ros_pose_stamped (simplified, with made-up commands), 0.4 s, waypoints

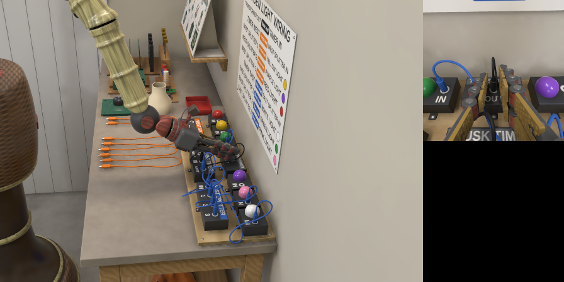R 738 -397 78, 89 -17 -42, -17 -98 2, 19. Base. Camera 234 -1509 831, 32 80 -51, 94 -34 5
pose: {position: {x: 0.7385, y: -0.3969, z: 0.0783}, orientation: {x: 0.841, y: -0.067, z: 0.533, w: 0.057}}
gripper: {position: 0.0187}
base: {forward: 0.0000, left: 0.0000, turn_left: 0.000}

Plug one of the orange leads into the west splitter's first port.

pose: {position: {x: 0.7357, y: -0.3964, z: 0.0792}, orientation: {x: 0.871, y: -0.070, z: 0.484, w: 0.051}}
base: {forward: 0.0002, left: 0.0002, turn_left: 0.000}
